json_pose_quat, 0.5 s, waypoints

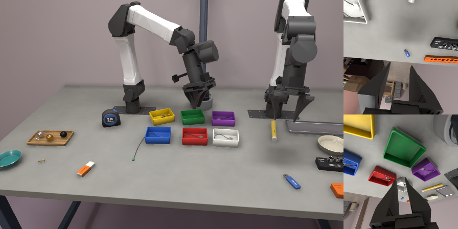R 160 -19 890, 26 30 -92, -79 61 -2, 22. L 340 253 953, 45 -9 -89, 18 98 -1, 50. Camera 1033 8 1361, -85 -12 -51, -12 99 -3
{"right": {"position": [0.160, -0.019, 0.890], "rotation": [0.185, -0.436, 0.877, 0.080], "gripper": 0.022}, "left": {"position": [0.340, 0.253, 0.953], "rotation": [0.235, 0.088, 0.968, -0.028], "gripper": 0.050}}

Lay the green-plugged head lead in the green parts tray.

{"right": {"position": [0.187, -0.125, 0.891], "rotation": [0.220, -0.177, 0.959, 0.035]}, "left": {"rotation": [0.234, 0.088, 0.968, -0.028]}}
